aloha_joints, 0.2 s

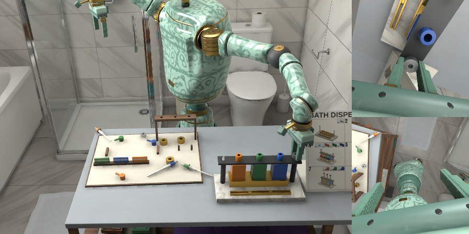R joints 135 27 -102 90 -96 119 -159, 442 -118 419, 0 0 -100, 0 -100 0, 110. L joints 89 117 -100 58 -108 94 -103, 50 794 147, -1 0 -100, -24 -97 0, 25. Torso joints 359. Base. Camera 945 1614 1032, -38 -76 -53, -88 47 -3
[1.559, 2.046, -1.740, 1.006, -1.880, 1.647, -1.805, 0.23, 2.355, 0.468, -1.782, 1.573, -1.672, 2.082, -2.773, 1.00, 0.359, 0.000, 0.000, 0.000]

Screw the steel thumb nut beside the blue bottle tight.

[1.520, 2.042, -1.732, 1.016, -1.835, 1.629, -2.297, 0.18, 2.357, 0.468, -1.783, 1.569, -1.672, 2.084, -2.779, 1.00, 0.358, 0.000, 0.000, 0.000]
